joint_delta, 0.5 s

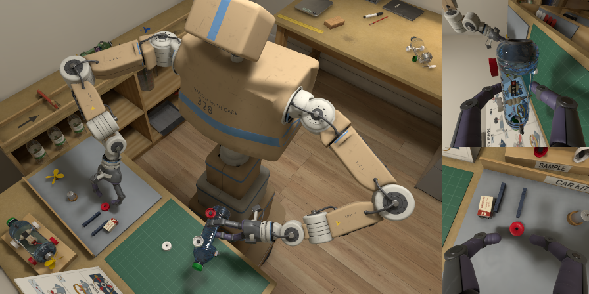R joints 91 38 -110 110 -57 -34 -119, 468 -241 40, 50 3 -87, 8 -100 0, 44, tips 0 -31 130, 0 30 131. L joints 52 71 -87 119 0 13 56, 379 160 132, 40 -88 -27, -11 25 -96, 45, tips 0 33 146, 0 -28 146. Torso joints 539. Base. Camera 710 410 1087, -50 -34 -79, -56 83 0

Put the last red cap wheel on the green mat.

R454489488422581500412501t500501500i500500500 L500500500500500500500485t500484497i500524492 B500500500
